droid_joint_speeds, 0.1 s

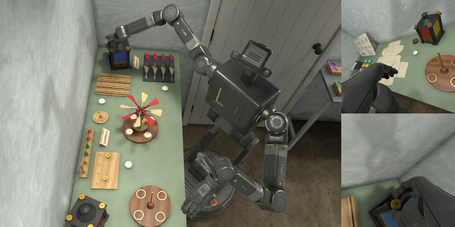R joints 41 110 -79 77 73 -45 80, 161 -825 178, -1 0 -100, -2 -100 0, 23, tips 15 28 124, 24 66 125, 6 65 125, -10 40 57, -22 42 51. L joints 56 40 -37 116 44 -103 45, 484 203 287, 0 0 -100, -100 0 0, 96, tips 15 12 123, 21 -106 124, 4 -106 125, -13 -107 122, -28 -104 102. Torso joints 361. Base. Camera 939 374 1521, -45 -37 -81, -74 67 10

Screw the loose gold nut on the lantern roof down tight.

[0.35, 0.11, -0.41, -0.15, 1.16, 0.73, -2.21, 0.72, 0.000, 0.005, 0.010, 0.000, 0.000, 0.000, 0.000, -0.006, 0.010, 0.000, 0.000, 0.000, 0.000, 0.000, 0.000, 0.00, -0.01, 0.00, 0.00, 0.00, 0.00, 0.00, 0.00, 0.000, 0.000, 0.000, 0.000, 0.000, 0.000, 0.000, 0.000, 0.000, 0.000, 0.000, 0.000, 0.000, 0.000, 0.000, 0.000, 0.000, 0.000, 0.00]
